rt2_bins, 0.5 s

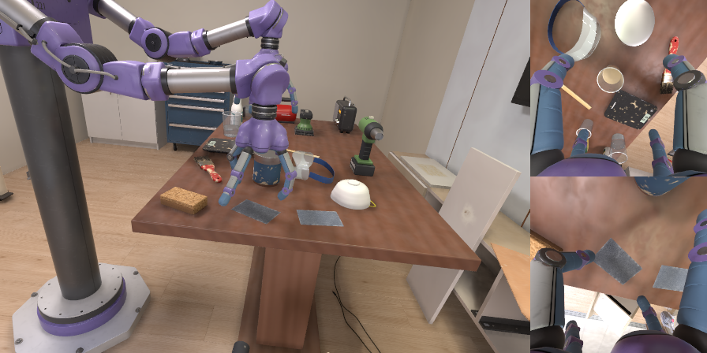R 736 -264 829, 1 0 -100, 85 -52 1, 117, tips 0 -69 179, 147 0 157, 0 68 179, -143 0 160. L 732 90 979, 0 0 -100, -36 -93 0, 195, tips 0 110 179, 110 0 179, 0 -110 179, -110 0 179. Camera 738 -948 1158, 2 92 -40, 100 2 8

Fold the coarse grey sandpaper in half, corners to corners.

0 127 130 118 128 128 128 102 128 128 128 128 128 128 128 128 128 128 128 128 128 128 128 128 128 128 0 128 128 128 128 128 128 128 128 128 128 128 128
